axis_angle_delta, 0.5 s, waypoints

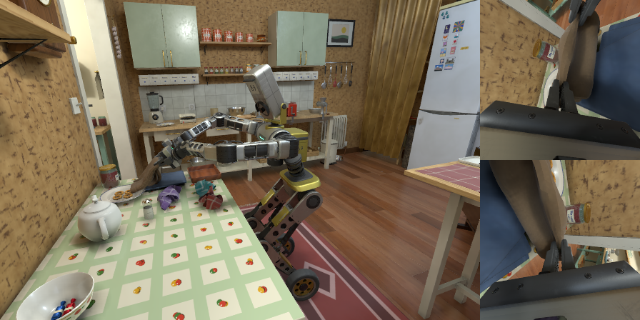R 698 -161 883, 85 9 -52, 51 9 86, 7. L 680 -25 885, 83 -33 -45, -51 -9 -86, 6. Base. Camera 450 1182 1268, -17 -94 -31, -98 19 -4

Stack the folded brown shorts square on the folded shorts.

right position: -7.5 -1.2 -4.6; rotation: -0.14 0.99 0.02 8.4; gripper: 0.6
left position: -7.6 -1.1 -4.7; rotation: -0.13 0.99 -0.02 8.4; gripper: 0.4
base: 0.0 0.0 0.0
